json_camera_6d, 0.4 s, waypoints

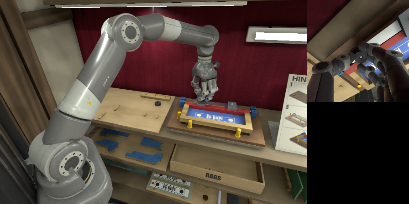R 243 -34 918, 7 86 51, 49 41 -77, 28, tips 0 -19 174, 30 9 174, 0 33 180, -30 9 174. Camera 582, -5 -84 -54
{"arm": {"position": [0.243, -0.034, 0.918], "rotation": [0.868, -0.304, 0.392, 0.491, 0.413, -0.767], "gripper": 0.028, "thumb": [0.000, -0.019, 0.174], "index": [0.030, 0.009, 0.174], "middle": [0.000, 0.033, 0.180], "ring": [-0.030, 0.009, 0.174]}}

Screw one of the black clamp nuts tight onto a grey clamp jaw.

{"arm": {"position": [0.243, -0.033, 0.918], "rotation": [0.871, -0.301, 0.388, 0.486, 0.416, -0.769], "gripper": 0.037, "thumb": [0.000, -0.023, 0.174], "index": [0.030, 0.014, 0.174], "middle": [0.000, 0.037, 0.179], "ring": [-0.030, 0.015, 0.174]}}
